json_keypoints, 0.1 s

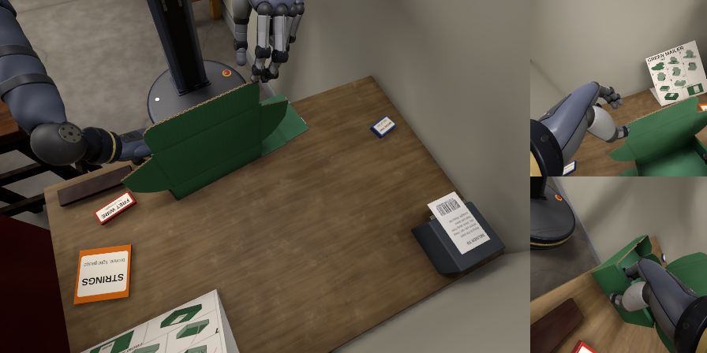R 604 -260 35, 22 8 -97, -35 93 0, 5, tips 17 34 124, 23 56 125, 6 52 124, -10 43 54, -22 42 51. L 685 -63 323, 30 -32 -90, -95 -5 -31, 42, tips 15 -18 124, 23 -75 126, 6 -75 125, -10 -40 66, -21 -39 60. Base. Camera 957 -207 631, -32 23 -92, 48 87 5
{"right": {"points": [577.2, -270.0, 151.2, 608.1, -271.5, 34.6, 599.3, -248.3, 34.6], "thumb": [16.6, 34.1, 124.4], "index": [23.0, 56.3, 124.7], "middle": [5.8, 51.6, 123.7], "ring": [-10.2, 43.4, 54.3], "little": [-21.9, 41.6, 51.0]}, "left": {"points": [648.5, -24.3, 430.6, 655.6, -64.7, 313.7, 714.5, -61.9, 332.7], "thumb": [14.9, -18.2, 124.2], "index": [23.4, -75.3, 125.7], "middle": [6.4, -75.2, 125.5], "ring": [-9.9, -40.0, 65.9], "little": [-21.4, -39.2, 59.7]}, "base": [0.0, 0.0, 0.000]}

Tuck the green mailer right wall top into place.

{"right": {"points": [576.3, -271.0, 142.4, 604.7, -270.0, 25.3, 597.6, -251.3, 25.5], "thumb": [17.3, 52.1, 118.4], "index": [22.0, 49.9, 122.4], "middle": [5.3, 46.7, 121.9], "ring": [-10.3, 43.1, 56.5], "little": [-21.6, 41.8, 52.0]}, "left": {"points": [650.4, -30.3, 404.5, 657.6, -70.6, 287.5, 716.3, -67.8, 306.5], "thumb": [14.8, -18.9, 124.7], "index": [23.4, -75.4, 125.7], "middle": [6.4, -75.1, 125.5], "ring": [-9.7, -40.0, 66.6], "little": [-21.2, -39.2, 59.7]}, "base": [0.1, 0.0, -0.001]}
